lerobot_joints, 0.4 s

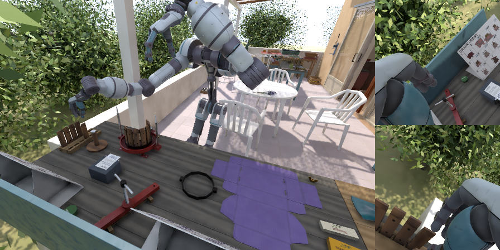R joints 67 14 -19 59 -15 -96 67, 922 -381 215, 3 -8 -100, 39 -92 8, 22, tips 21 37 153, 30 79 154, 5 79 155. L joints 101 42 -48 103 65 -108 47, 693 202 634, 0 0 -100, -100 0 0, 119, tips 21 14 152, 30 -130 154, 6 -130 154. Torso joints 542. Base. Camera 1220 819 743, -66 -57 -49, -66 75 4
{"right_j1.pos": 67.4, "right_j2.pos": 14.3, "right_j3.pos": -19.3, "right_j4.pos": 59.4, "right_j5.pos": -15.1, "right_j6.pos": -95.6, "right_j7.pos": 67.0, "right_grip.pos": 19, "right_thumb_x.pos": 21.2, "right_thumb_y.pos": 36.6, "right_thumb_z.pos": 153.4, "right_index_x.pos": 30.2, "right_index_y.pos": 79.4, "right_index_z.pos": 154.4, "right_middle_x.pos": 5.4, "right_middle_y.pos": 78.8, "right_middle_z.pos": 154.6, "left_j1.pos": 101.3, "left_j2.pos": 41.7, "left_j3.pos": -48.0, "left_j4.pos": 103.2, "left_j5.pos": 64.7, "left_j6.pos": -108.5, "left_j7.pos": 46.8, "left_grip.pos": 100, "left_thumb_x.pos": 21.5, "left_thumb_y.pos": 13.6, "left_thumb_z.pos": 151.9, "left_index_x.pos": 29.9, "left_index_y.pos": -129.6, "left_index_z.pos": 153.6, "left_middle_x.pos": 5.8, "left_middle_y.pos": -130.1, "left_middle_z.pos": 154.5, "t1.pos": 541.6, "forward.pos": 0.0, "left.pos": 0.0, "turn_left.pos": 0.0}

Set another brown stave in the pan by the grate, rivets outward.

{"right_j1.pos": 65.7, "right_j2.pos": 13.7, "right_j3.pos": -19.2, "right_j4.pos": 57.3, "right_j5.pos": -16.0, "right_j6.pos": -92.5, "right_j7.pos": 69.3, "right_grip.pos": 19, "right_thumb_x.pos": 21.4, "right_thumb_y.pos": 37.1, "right_thumb_z.pos": 153.4, "right_index_x.pos": 30.2, "right_index_y.pos": 79.8, "right_index_z.pos": 154.5, "right_middle_x.pos": 5.5, "right_middle_y.pos": 78.9, "right_middle_z.pos": 154.6, "left_j1.pos": 101.3, "left_j2.pos": 41.7, "left_j3.pos": -47.9, "left_j4.pos": 103.3, "left_j5.pos": 64.7, "left_j6.pos": -108.5, "left_j7.pos": 46.8, "left_grip.pos": 100, "left_thumb_x.pos": 21.5, "left_thumb_y.pos": 13.6, "left_thumb_z.pos": 151.9, "left_index_x.pos": 29.9, "left_index_y.pos": -129.6, "left_index_z.pos": 153.6, "left_middle_x.pos": 5.8, "left_middle_y.pos": -130.1, "left_middle_z.pos": 154.5, "t1.pos": 541.6, "forward.pos": 0.0, "left.pos": 0.2, "turn_left.pos": 0.0}
